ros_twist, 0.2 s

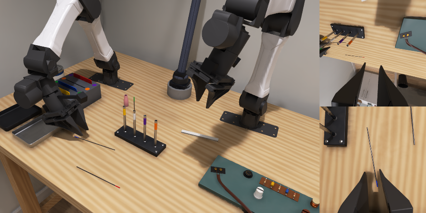R 411 -155 39, -3 42 -91, 100 9 1, 28. L 316 191 211, 32 -29 -90, 31 93 -19, 30. Camera 895 337 596, -74 -35 -57, -45 89 4

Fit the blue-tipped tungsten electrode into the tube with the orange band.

right_twist: {linear: {x: 0.002, y: 0.000, z: -0.015}, angular: {x: 0.00, y: 0.02, z: 0.01}}
right_gripper: {position: 0.019}
left_twist: {linear: {x: 0.000, y: 0.000, z: 0.000}, angular: {x: 0.00, y: 0.00, z: 0.00}}
left_gripper: {position: 0.030}
